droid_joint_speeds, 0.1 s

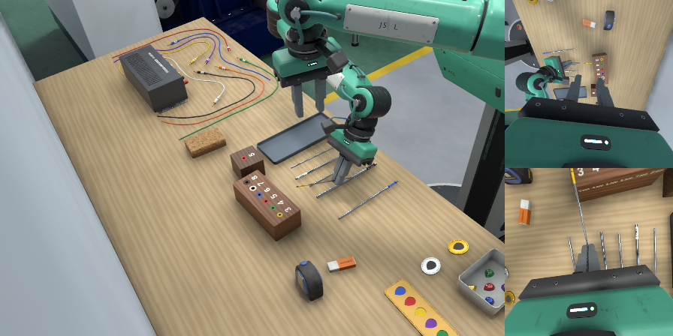R joints 91 21 -101 112 60 -80 92, 554 -3 75, 43 4 -90, 8 -100 0, 1. L joints 123 12 -107 65 123 -96 127, 661 49 377, 0 0 -100, 98 -22 0, 30. Torso joints 618. Camera 1028 632 907, -27 -66 -70, -87 47 -11

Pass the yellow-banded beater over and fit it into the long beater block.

[0.14, 0.00, -0.01, 0.22, -0.59, -0.17, 0.27, 1.00, 0.01, -0.06, -0.01, -0.01, 0.00, 0.04, 0.27, 0.73, 0.000]
